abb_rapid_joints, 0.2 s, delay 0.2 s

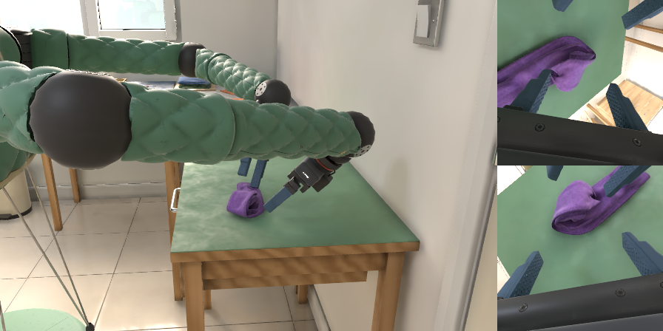R joints 91 40 -103 79 131 -95 -115, 804 -229 835, -58 33 -74, 49 87 0, 106. L joints 85 22 -92 91 119 -62 30, 742 -160 852, -32 -56 -76, -38 -67 64, 75. Torso joints 553. Base. Camera 671 -1067 1220, 7 93 -35, 100 -8 0
T_ROB_R: MoveAbsJ [91.1,40.4,-103.2,78.7,131.2,-95.2,-115.1], vmax, fine, tool0;
T_ROB_R: g_MoveTo 106.2;
T_ROB_L: MoveAbsJ [84.8,21.9,-91.8,90.8,118.7,-62.4,29.8], vmax, fine, tool0;
T_ROB_L: g_MoveTo 74.6;
Set_torso [553.3];
Set_base [0.0,0.0,0.0];

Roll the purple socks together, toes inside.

T_ROB_R: MoveAbsJ [91.4,40.5,-103.1,78.8,131.4,-95.4,-114.9], vmax, fine, tool0;
T_ROB_L: MoveAbsJ [89.9,20.0,-96.2,92.2,115.5,-62.6,35.7], vmax, fine, tool0;
T_ROB_L: g_MoveTo 85.6;
Set_torso [548.4];
Set_base [0.1,-0.1,0.0];
